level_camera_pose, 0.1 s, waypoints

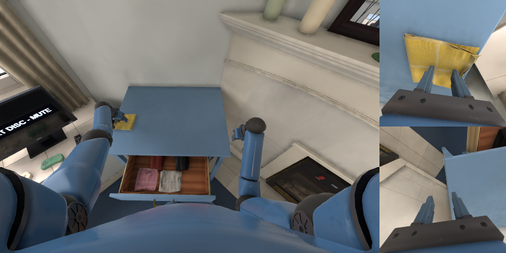R 276 700 388, 0 96 27, -100 0 0, 44. L -474 791 583, 2 94 33, -100 0 5, 42. Base. Head 0 56. Camera 987, 0 83 56, 100 0 0
R569675347500596527400500500044 L382698396502594533400500505042 B500500500 E500500

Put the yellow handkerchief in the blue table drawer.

R569675347500596526400500500044 L382698396502594533400500505043 B501500500 E500503
